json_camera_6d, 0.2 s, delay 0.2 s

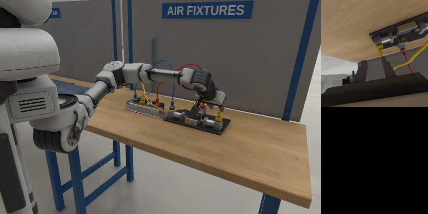R 246 2 955, 46 44 77, -77 -24 59, 40. Camera 490, 2 -94 -35
{"arm": {"position": [0.246, 0.002, 0.955], "rotation": [-0.443, 0.866, -0.231, -0.771, -0.236, 0.591], "gripper": 0.040}}

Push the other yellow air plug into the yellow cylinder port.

{"arm": {"position": [0.243, -0.007, 0.926], "rotation": [-0.444, 0.865, -0.233, -0.772, -0.237, 0.590], "gripper": 0.040}}
